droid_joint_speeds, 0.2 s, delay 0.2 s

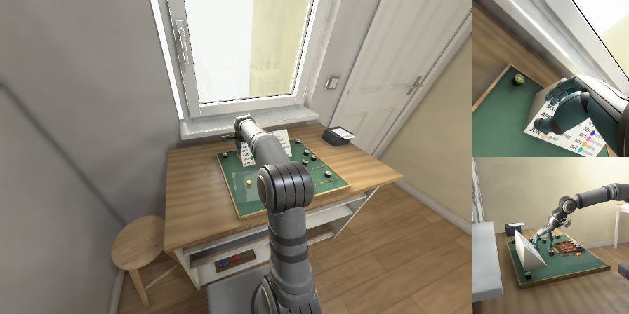R joints 4 22 -1 79 -8 41 13, 607 -53 122, 1 -1 -100, 97 -24 2, 37, tips 12 15 104, 18 64 106, 3 64 105. Torso joints 385. Base. Camera 22 134 569, 75 -22 -63, -28 -96 0

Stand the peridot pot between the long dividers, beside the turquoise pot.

[-0.08, 0.46, -0.02, -0.53, -0.03, 0.09, 0.09, 0.55, 0.000, 0.000, 0.000, 0.000, 0.000, 0.000, 0.000, 0.000, 0.000, 0.000, 0.000, 0.000, 0.00]
